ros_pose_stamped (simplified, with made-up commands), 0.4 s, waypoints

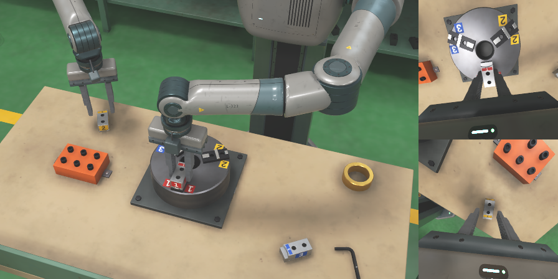R 421 -462 59, 0 0 -100, 46 -89 0, 52. L 613 -145 110, 0 0 -100, 1 100 0, 32. Base. Camera 1361 171 1137, -63 -20 -75, -30 95 -1
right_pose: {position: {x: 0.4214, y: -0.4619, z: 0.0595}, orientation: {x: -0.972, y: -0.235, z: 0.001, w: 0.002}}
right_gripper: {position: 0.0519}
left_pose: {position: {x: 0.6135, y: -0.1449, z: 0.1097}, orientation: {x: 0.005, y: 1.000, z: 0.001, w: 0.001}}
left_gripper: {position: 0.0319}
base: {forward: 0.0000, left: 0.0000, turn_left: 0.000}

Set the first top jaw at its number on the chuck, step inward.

right_pose: {position: {x: 0.4213, y: -0.4632, z: 0.0195}, orientation: {x: -0.972, y: -0.235, z: 0.001, w: 0.002}}
left_pose: {position: {x: 0.6132, y: -0.1449, z: 0.1077}, orientation: {x: 0.006, y: 1.000, z: 0.002, w: 0.001}}
left_gripper: {position: 0.0214}
base: {forward: -0.0001, left: 0.0000, turn_left: 0.000}
